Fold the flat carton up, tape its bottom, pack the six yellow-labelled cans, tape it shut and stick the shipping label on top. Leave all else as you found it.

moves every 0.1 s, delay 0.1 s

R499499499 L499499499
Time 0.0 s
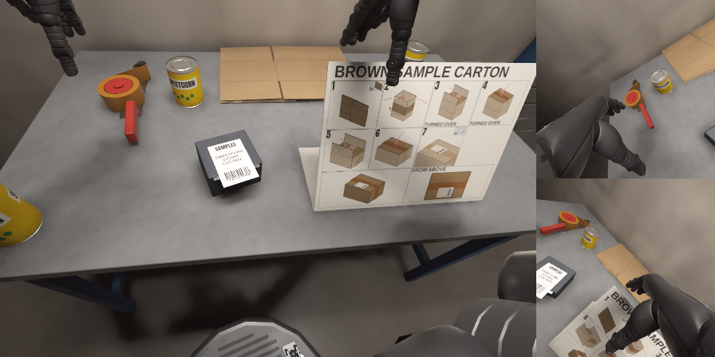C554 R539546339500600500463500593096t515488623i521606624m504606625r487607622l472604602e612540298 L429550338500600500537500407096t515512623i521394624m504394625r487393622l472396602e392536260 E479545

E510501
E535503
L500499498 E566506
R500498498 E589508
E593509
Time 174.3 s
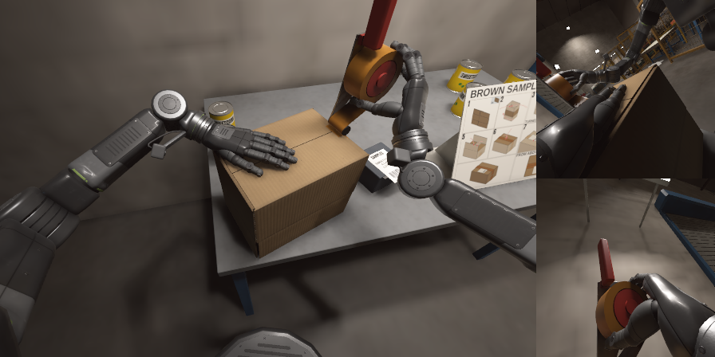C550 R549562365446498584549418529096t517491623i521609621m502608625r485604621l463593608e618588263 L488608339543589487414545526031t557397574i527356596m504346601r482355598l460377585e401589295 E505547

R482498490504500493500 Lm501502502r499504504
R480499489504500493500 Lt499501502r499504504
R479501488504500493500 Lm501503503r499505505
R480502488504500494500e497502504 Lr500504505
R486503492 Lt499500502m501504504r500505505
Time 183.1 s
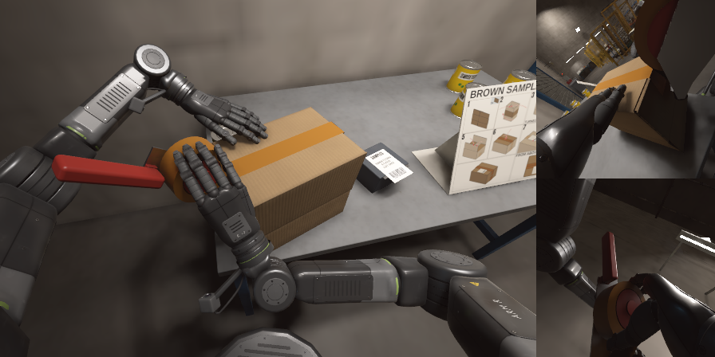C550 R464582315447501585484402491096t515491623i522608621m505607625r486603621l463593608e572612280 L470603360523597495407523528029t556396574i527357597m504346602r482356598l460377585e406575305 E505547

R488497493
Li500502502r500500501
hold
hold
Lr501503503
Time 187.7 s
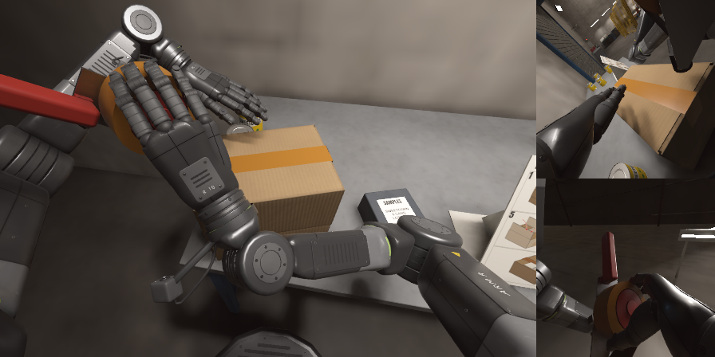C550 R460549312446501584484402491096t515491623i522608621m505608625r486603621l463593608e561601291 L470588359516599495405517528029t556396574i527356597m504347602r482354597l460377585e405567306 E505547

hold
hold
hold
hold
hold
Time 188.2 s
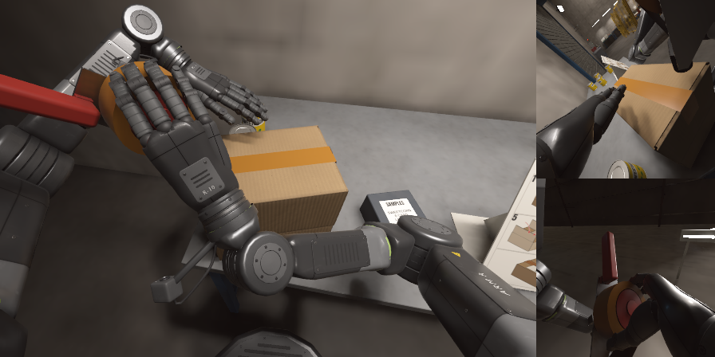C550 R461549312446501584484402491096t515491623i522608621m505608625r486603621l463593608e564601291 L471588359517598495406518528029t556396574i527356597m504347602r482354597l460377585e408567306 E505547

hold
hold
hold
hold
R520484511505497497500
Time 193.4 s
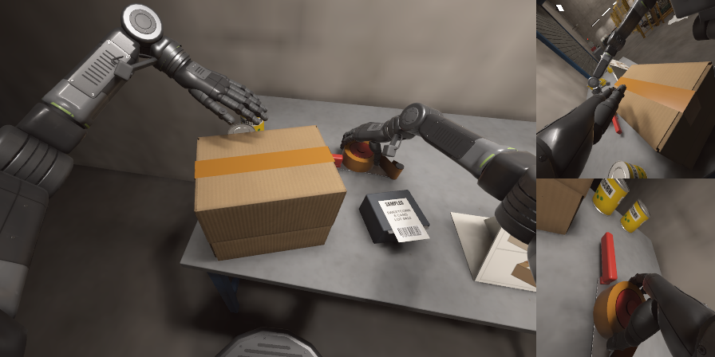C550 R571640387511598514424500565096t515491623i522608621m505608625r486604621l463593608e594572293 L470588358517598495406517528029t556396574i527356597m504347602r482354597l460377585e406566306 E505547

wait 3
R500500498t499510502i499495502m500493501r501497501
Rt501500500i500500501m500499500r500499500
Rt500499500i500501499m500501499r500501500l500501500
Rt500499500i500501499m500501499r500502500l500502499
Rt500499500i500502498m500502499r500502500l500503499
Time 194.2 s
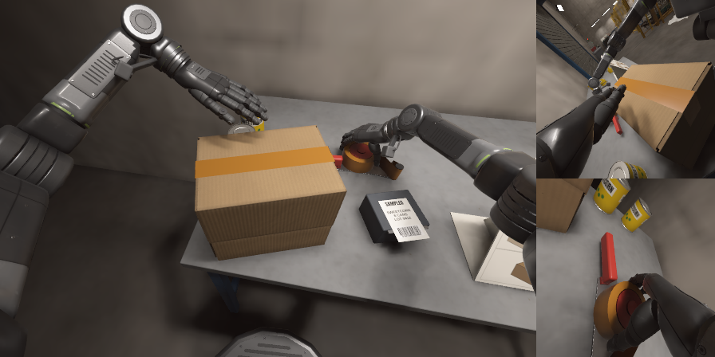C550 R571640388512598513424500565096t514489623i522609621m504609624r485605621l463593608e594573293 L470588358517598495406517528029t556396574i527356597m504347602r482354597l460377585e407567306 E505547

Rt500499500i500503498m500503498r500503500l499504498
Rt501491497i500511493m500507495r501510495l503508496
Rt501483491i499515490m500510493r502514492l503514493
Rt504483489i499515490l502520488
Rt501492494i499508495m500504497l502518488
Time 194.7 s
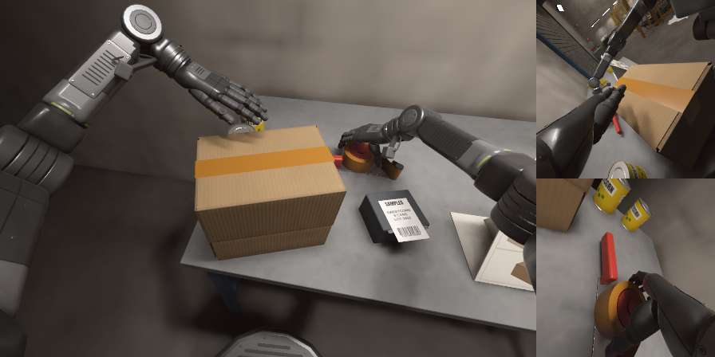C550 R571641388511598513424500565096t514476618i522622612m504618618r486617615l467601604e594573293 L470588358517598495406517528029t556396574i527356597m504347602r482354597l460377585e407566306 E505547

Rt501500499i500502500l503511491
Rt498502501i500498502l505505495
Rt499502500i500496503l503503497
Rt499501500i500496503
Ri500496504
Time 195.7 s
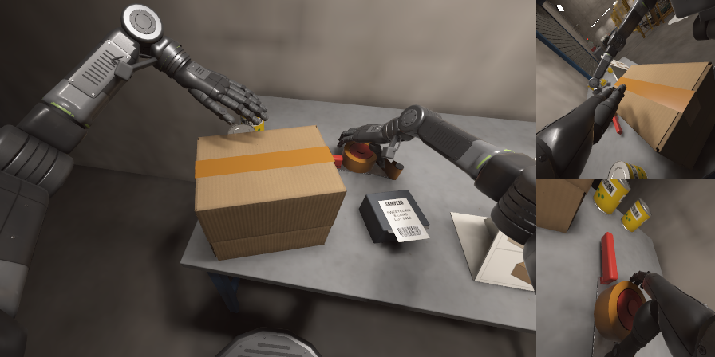C550 R571641388511598514424500565096t515474615i521620615m504620616r487621613l472616593e594573293 L470588358517598495406517528029t556396574i527356597m504347602r482354597l460377585e407566306 E505547

R500478499
R500470499e507481500
R500460499
R500452499
R500447498
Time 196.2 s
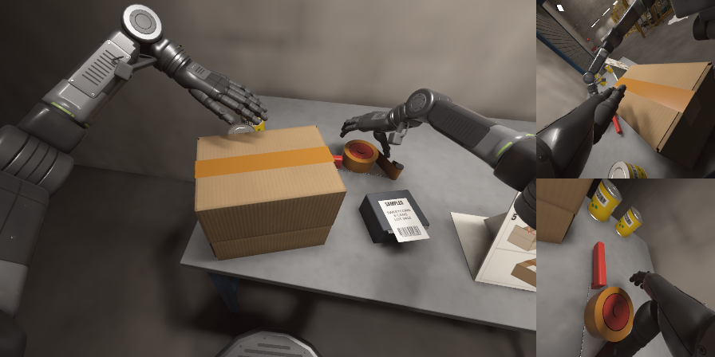C550 R570625388511598514424500565096t515474615i521620615m504620616r487621613l472616593e599563292 L470588358517598495406517528029t556396574i527356597m504347602r482354597l460377585e407566306 E505547

R500445499
R500445499e502472500
R500444499e500471501
R500455498
R499475498
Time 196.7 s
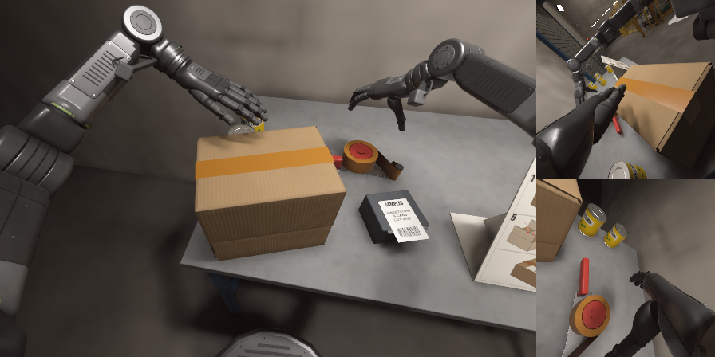C550 R571602388511598514424500565096t515474615i521620615m504620616r487621613l472616593e601553292 L470588359517598495406517528029t556396574i527356597m504347602r482354597l460377585e407566306 E505547

hold
hold
hold
R500499499
R499489492499503501500 L496490498500493501500
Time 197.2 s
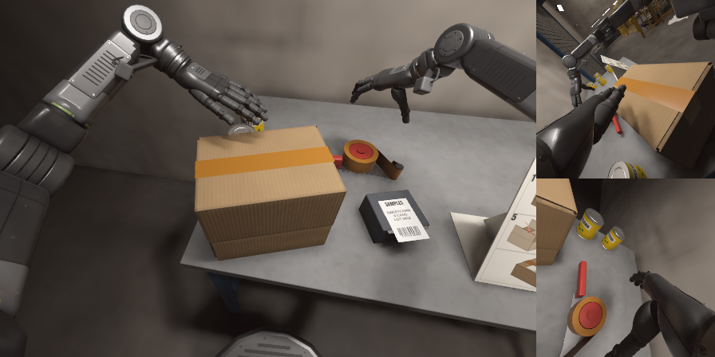C550 R571598388511598514424500565096t515474615i521620615m504620616r487621613l472616593e601550291 L470588358517598495406517528029t556396574i527356597m504347602r482354597l460377585e407567306 E505547

R498471480498507502500 L491475498499482503500
R497454469498511503500 L486462497499472504500
R496448464498512503500e524470474 L484457496499468504500
R496449464497512503500e518470477 L484457496498467504500e483488492
R496450465496512503500e514472478 L484458497498467504500e479474488
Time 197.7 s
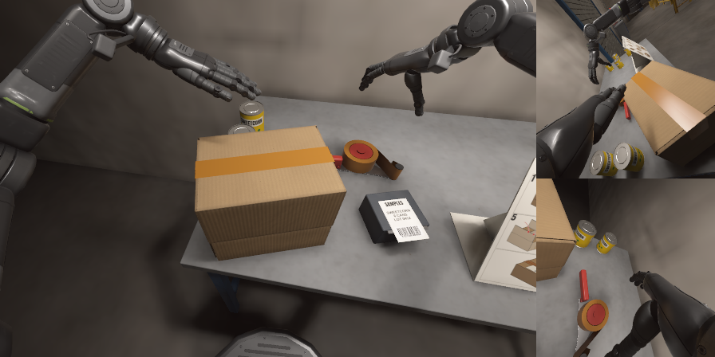C550 R569582376509599510434499575096t515474615i521620615m504620616r487621613l472616593e609542284 L465575358512599499401512491029t556396574i527356597m504347602r482354597l460377585e398562302 E505547

R496451467496513504500e512476480 L485460498498467504500e481472488
R496449466497513504500e510476479 L484458498498467505500e484467488
R496449465497512504500e507477482 L485458497498467504500
R496450465497512503500e505478482 L485458497498467505500
R496449465497512504500e503477483 L485457498498467505500
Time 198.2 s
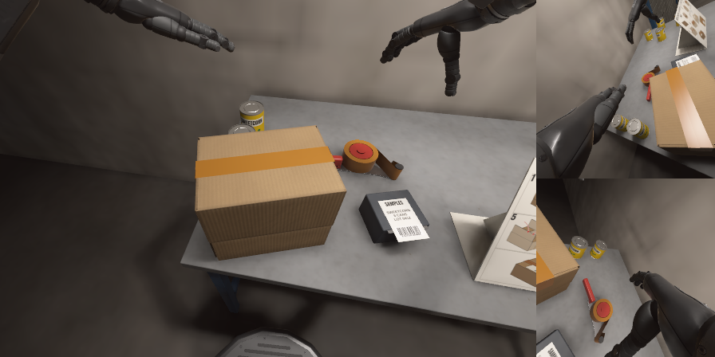C550 R567555358504600502454500589096t515474615i521620615m504620616r487621613l472616593e616527271 L456553357504600500424503435029t556396574i527356597m504347602r482354597l460377585e390547296 E505547

R496450465496512503500 L485458498498468505500
R497461473497510503500 L488466498499474503500
R498478485 L494481498500486502500
hold
hold
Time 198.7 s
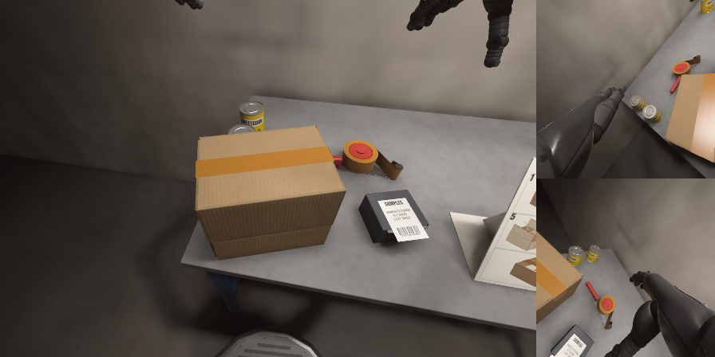C550 R566540348500600499466501594096t515474615i521620615m504620616r487621613l472616593e617521267 L451540357499600499451499413030t556396574i527356597m504347602r482354597l460377585e392537296 E505547

hold
L499499499500500500500
hold
R500498497
hold
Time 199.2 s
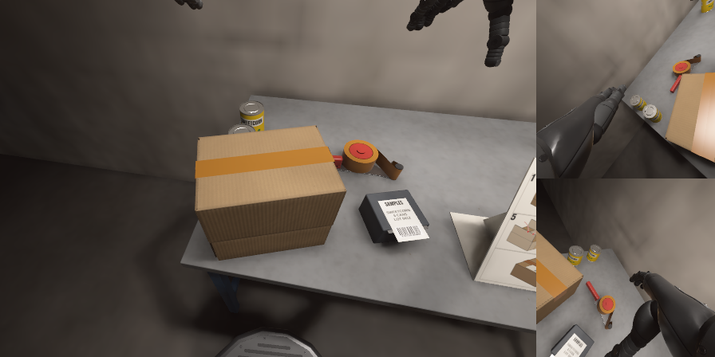C550 R566540348500600499465501594096t515474615i521620615m504620616r487621613l472616593e617521267 L451540357499600499451499413030t556396574i527356597m504347602r482354597l460377585e392537296 E505547

hold
hold
Rt505503502i500502499m500501500
Rt532523507i502508496m500506500r500502499 L500499498
Rt558553499i503515490m500517497r499509496l498502498
Rt560582480i505519485m500523492r497516492l494503497
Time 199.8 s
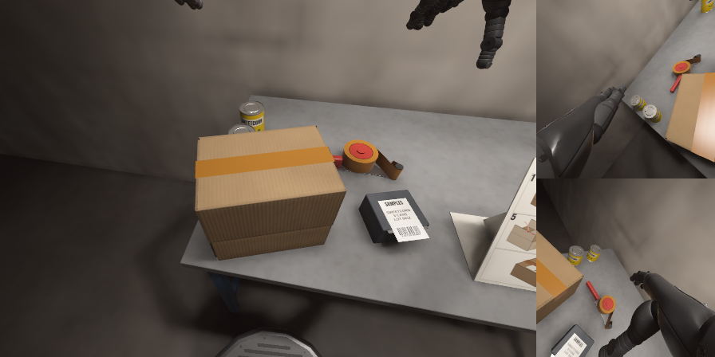C550 R566540348500600499465501594096t546493621i523628611m504628616r487624612l471616593e617521266 L451540357499600499451499413030t556396574i527356597m504347602r482354597l460377585e391537296 E505547

Rt529595461m500525486r496517489l491505494 L500499499
Rt487584458i503509492r496514489l490508490
Rt474551475i501504496r498509492l493505493
Rt477522491r499504496
Rt488507499i500502497r500501498
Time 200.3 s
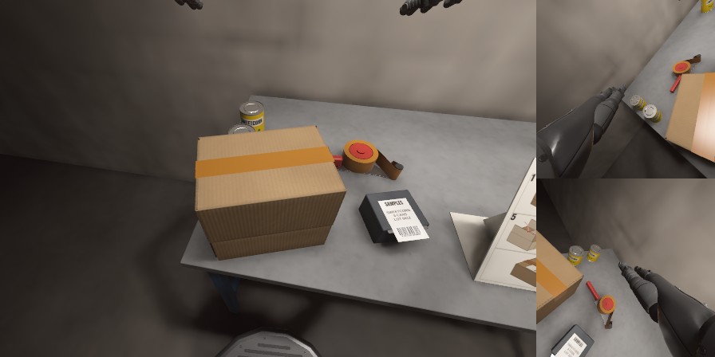C550 R566540348500600499465501594031t561601575i527642599m504653602r482645598l461620589e617521266 L451540357499600499451499413030t556396574i527356597m504347602r482354597l460377585e391537296 E505547

Ri500502498m500501500 B497497505
B489489518
Rt501500500r500501500 B478478536
Rt500500499i500502498r500500501 B469468552
Rt499500500r500500501 B463461562
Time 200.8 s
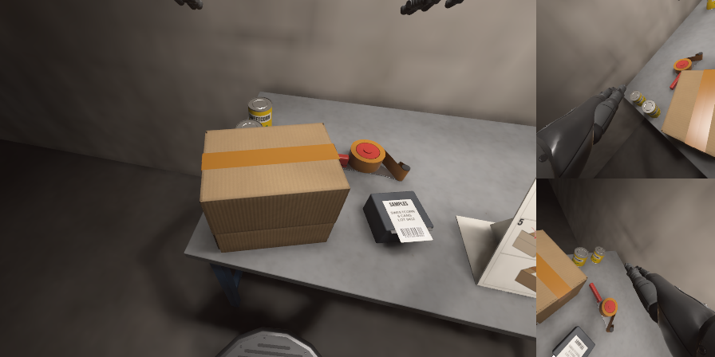C550 R566540347501600498465502594031t557603575i527644597m504654602r482645597l460620589e618520263 L452541356500600498451498413030t556396574i527356597m504347602r482354597l460377585e393537297 E505547

R504498495t499500500 B463460563
Rt498501500 B466464557
B475474543
B486486524
hold
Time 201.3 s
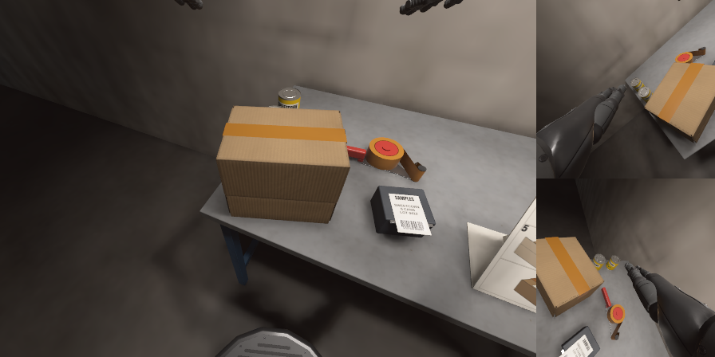C550 R566540348500600499465501594030t555604574i527644596m504654602r482645598l460620589e615521269 L451539358499600500451499413030t556396574i527356597m504347602r482354597l460377585e390537298 E505547

hold
hold
hold
hold
hold
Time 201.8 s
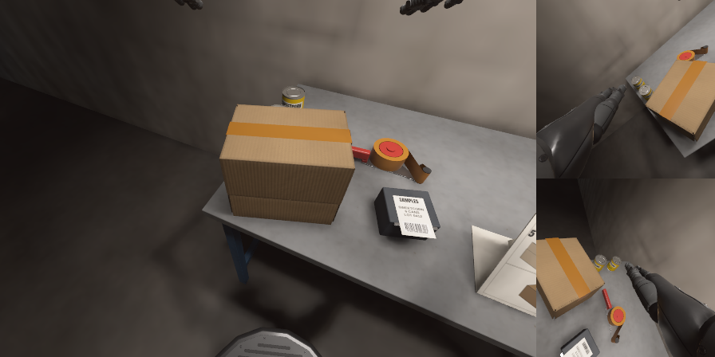C550 R566540347500600498465502594030t555604574i527644596m504654602r482645598l460620589e617521266 L451540357499600499451498413030t556396574i527356597m504347602r482354597l460377585e392537295 E505547

hold
hold
hold
hold
R499499498500501502500 L501499498500499498500
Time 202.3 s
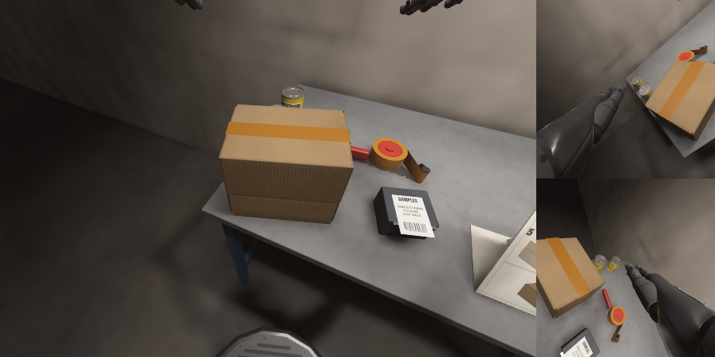C550 R566540348500600498465502594030t555604574i527644596m504654602r482645598l460620589e617521266 L451540357499600499451499413030t556396574i527356597m504347602r482354597l460377585e392537296 E505547

R495503496498507510500 L504503495496493491500
R490508495496514519500 L508508493492486482500
R487512494494518525500 L510511492490482476500
R487512494494519527500 L511512492490481475500
R486512493494519527500 L510512491490481475500
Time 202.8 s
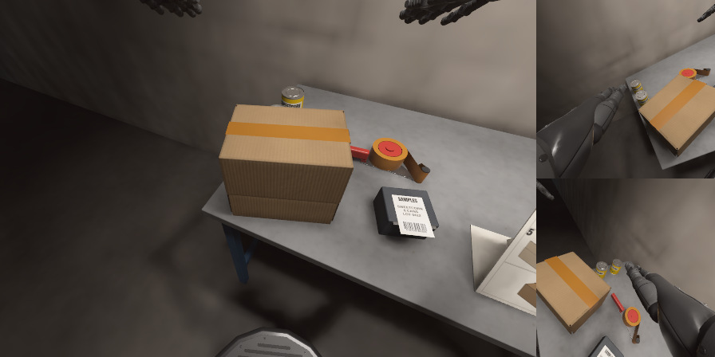C550 R561544346470595495486501599030t556604574i527644596m504654602r482645598l460620589e621526263 L456544355529595491470500405030t556396574i527356597m504347602r482354597l460377585e387544293 E505547

R486512493495519527500e513514485 L511513490489481475500
R486513492494519527500 L511513489489481474500
R486513492494519527500 L511513489490481474500
R486513492494519526500 L511513489490481475500
R485514492494519526500 L512514490489481475500e483514479
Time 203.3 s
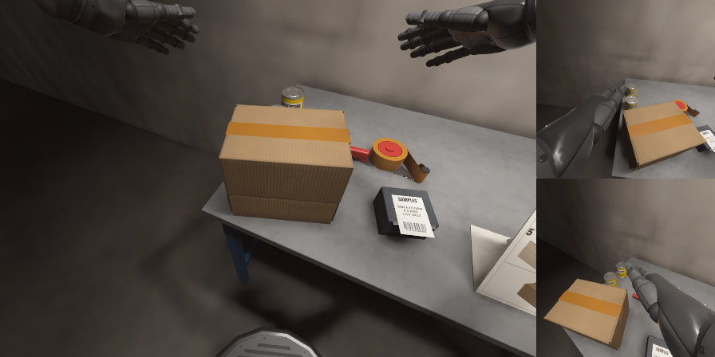C550 R553550343434575501513510599030t556604574i527644596m504654602r482645598l460620589e626532257 L463549351565575491497491400030t556396574i527356597m504347602r482354597l460377585e380552287 E505547

R485513492494519526500 L512514490489481475500
R484515492494519527500 L512515489489481475500
R484513492495519527500 L513514488490481475500
R483515491494519527500 L513514488490481474500
R483515491494519527500 L514514488489481474500
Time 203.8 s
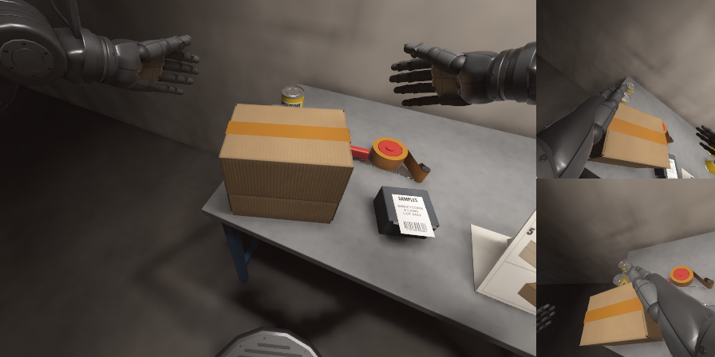C550 R545555341411541521535530589030t556604574i527644596m504654602r482645598l460620589e631539251 L470555346591541507520470407030t556396574i527356597m504347602r482354597l460377585e373558277 E505547

R483514491494518525500 L513514488490482476500
R489509494496512517500 L509509492493488484500
hold
R500499501500501502500
hold
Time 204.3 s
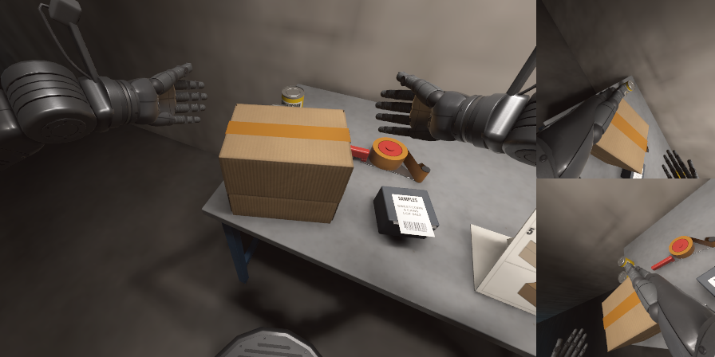C550 R539559338409517537541547579030t556604574i527644596m504654602r482645598l460620589e632544250 L474559343596517522528453416030t556396574i527356597m504347602r482354597l460377585e371563273 E505547

R500499500
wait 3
R500500501 L499500500
L499500501
hold
hold
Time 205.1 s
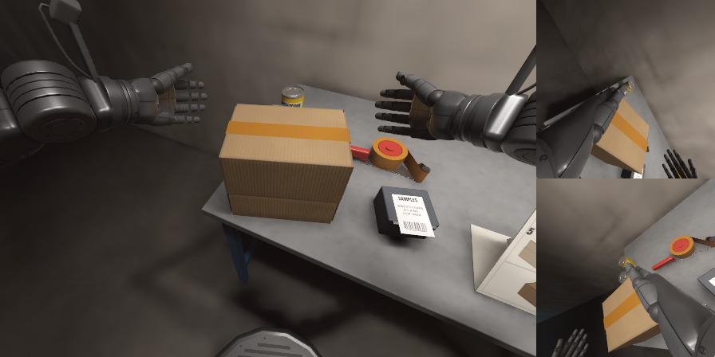C550 R539559339409517537541547579030t556604574i527644596m504654602r482645598l460620589e632544251 L474559344596517522528453416030t556396574i527356597m504347602r482354597l460377585e371563273 E505547

hold
hold
Re501509501 Le501500500
Re501517502
Re500520503 Le500498500
Re500520503
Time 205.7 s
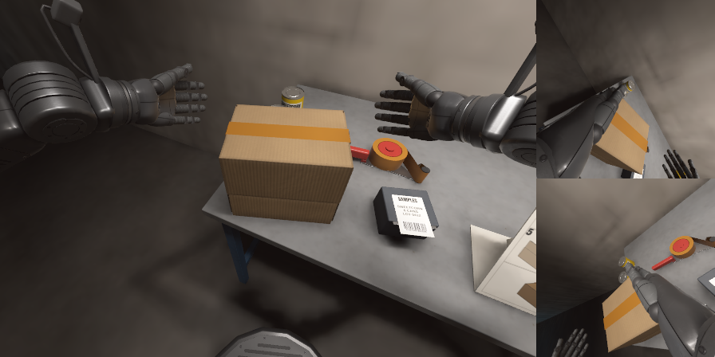C550 R539559339409517537541547579030t556604574i527644596m504654602r482645598l460620589e632547251 L474559344596517522528453416030t556396574i527356597m504347602r482354597l460377585e371563273 E505547

Re499518503
Re499518503 L500500499
Re498519503
Re497520504
Re497521504
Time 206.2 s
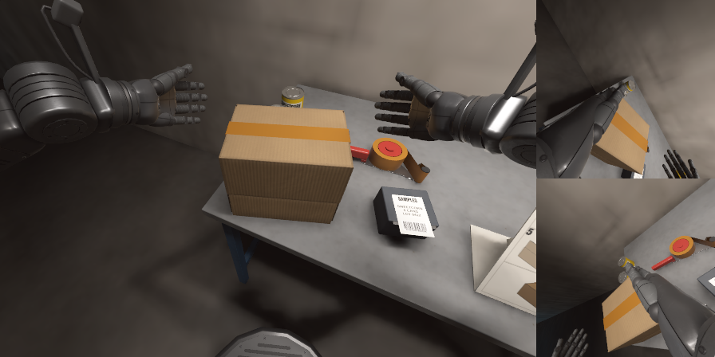C550 R539559339409517537541547579030t556604574i527644596m504654602r482645598l460620589e631557253 L474559344596517522528453416030t556396574i527356597m504347602r482354597l460377585e371563273 E505547

Re496522505
Re495523505
Re493525506
Re492527506
Re490527507
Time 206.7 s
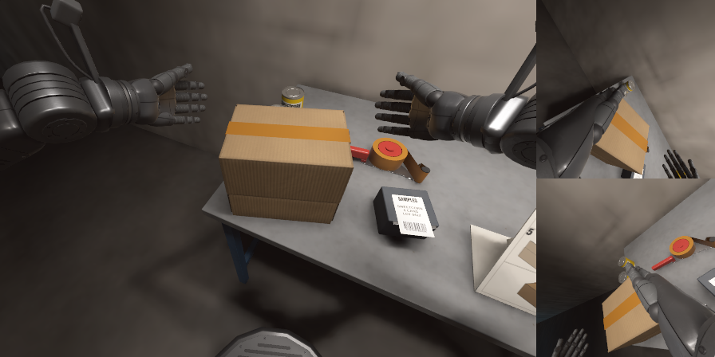C550 R539559339409517537541547579030t556604574i527644596m504654602r482645598l460620589e628570255 L474559344596517522528453416030t556396574i527356597m504347602r482354597l460377585e371562273 E505547

hold
Re496510503
hold
hold
hold
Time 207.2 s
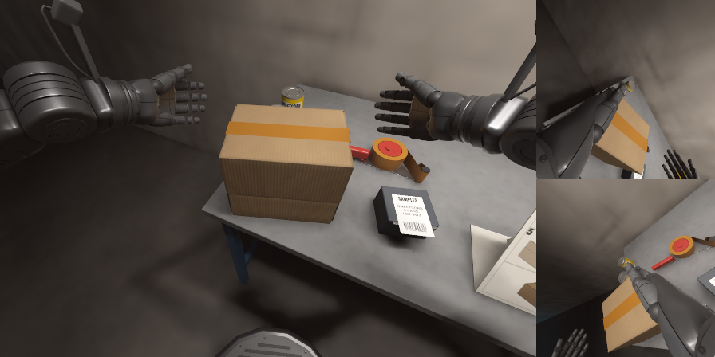C550 R539559339409517537541547578030t556604574i527644596m504654602r482645598l460620589e626576257 L474559344596517522528453416030t556396574i527356597m504347602r482354597l460377585e371562273 E505547

hold
R497520498503500500500 L502521499503500499500
R494542497507501499500 L503542499507500499500
R492557496508501499500 L505557498508501499500
R492556496509501499500 L505555498509501499500
R492554496509501499500 L505555498509501499500
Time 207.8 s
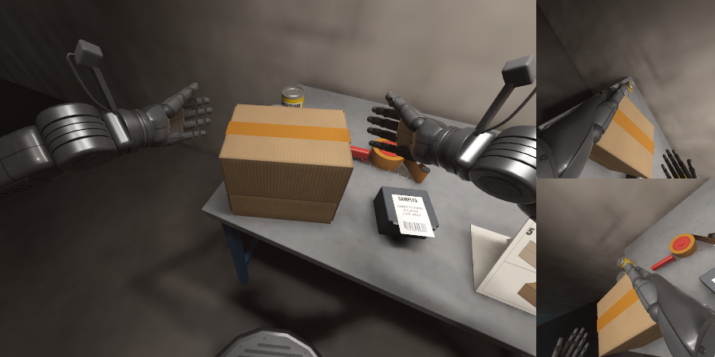C550 R537575338409515539542539582030t556604574i526644596m504654602r482645598l460620589e625585249 L475575344596514523527460412030t556396574i527356597m505347602r482354597l460377585e371571269 E505547

R493553497509501499500 L504553498508501499500
R494550497508501500500e485534478 L504551497508501499500
R494548498507501500500 L505547497507500499500e513548482
R493541498506500500500 L507542497506499500500e517549481
R491533499505500499500 L509533498505499500500
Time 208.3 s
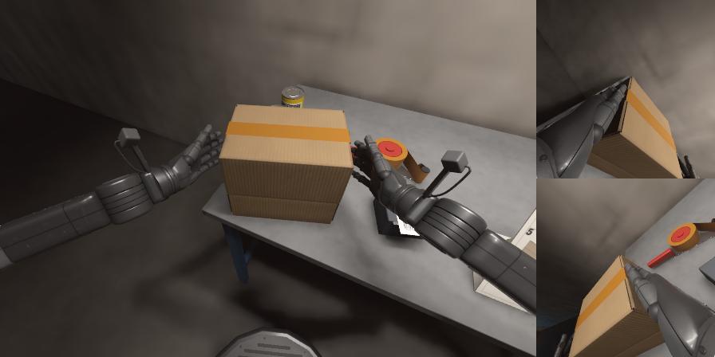C550 R534600337410510542543527586030t556604574i526644596m504654602r482645598l460620589e618602239 L478599343597510523525472407030t556396574i527356597m505347602r482354597l460377585e376592262 E505547

R490518500 L510518498
R489508501 L511508498
R488500502 L512500499
R488499501m500498502 L512500499
Ri500499500m500497502l500503496 Lr500501501
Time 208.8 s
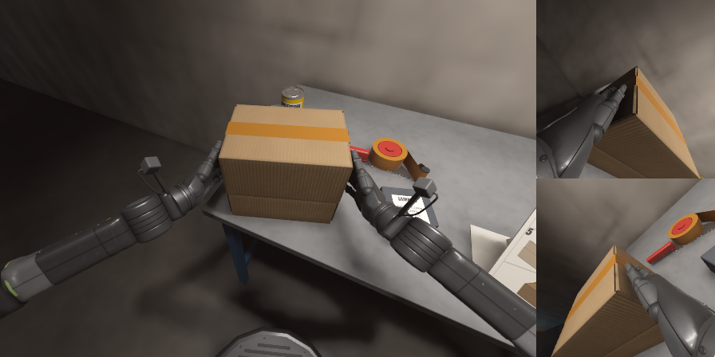C550 R529607338410509542543524587031t556604574i526644596m504655601r482645597l460620589e613609238 L482607342597509524526476406031t556396574i527356596m505345600r482354597l460377585e380599261 E505547

R494499500m500497502r500499501 L506499498r500502502
Rm500497503l500502497 Lm499503504
Rm500498502l500502496 Li499503504r500503503
Ri501499500m500498503 Lm499504505
R496489500i501498501r500498502l499502496 L504489498i499504504m499505506r500504504
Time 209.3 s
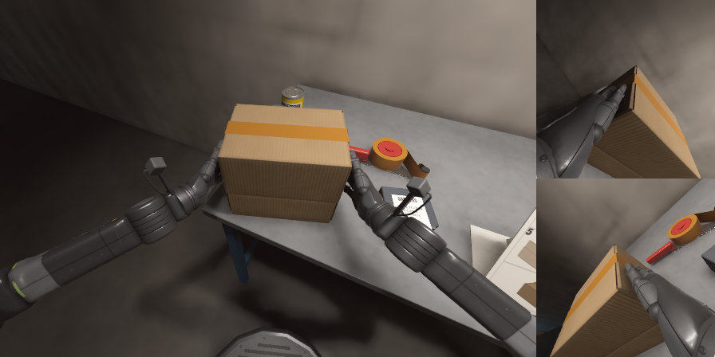C550 R528607338411510544545524586031t556604574i527645596m505655599r482646596l461622587e611610239 L483607343596510526528476407032t556396574i527354594m505344598r482353595l460377585e382601261 E505547

R496472500498498502500i501499500l499502496 L505472499498503498500i500503504m499506507
R496460501494498502500i501498501m500497504r500497503l499502496 L505460501494503499500i500504504m500506507
R497462503488497503500i501498500m500496505l499502495e517468533 L506461503487503500500i500505506m500507508r501503504
R497470505482497503500m500495506l499502495 L506469505482503501500i500504504
R498476506480498504500i501499499r500497504l500501497 L507476505480504501500i500505505m500507508r501504504
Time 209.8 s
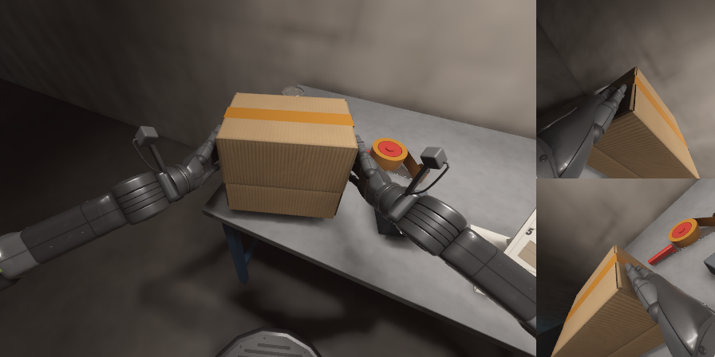C550 R529593339411515544546537581031t556604574i527645594m504656599r482646595l460624583e617601250 L484593344596514525529463412031t556396574i526356596m504345600r482354596l460377585e379589271 E505547

R498479506479498504500i501499499m500494507l500500501 L507480506479504501500i501505505r501504505
R498480506479497504500i500498500r500496505l500500501 L507481506479504501500m500507507e505470527
R497481507480497504500i500498501m500493508r501495506l500498503 L507481507479504501500m500506507r501503504
R497482508480497504500i500498502m501492509 L507482508479504501500i500504504m500506507
R498484509480498504500i500498503 L508484508479504501500i500504504r501503503
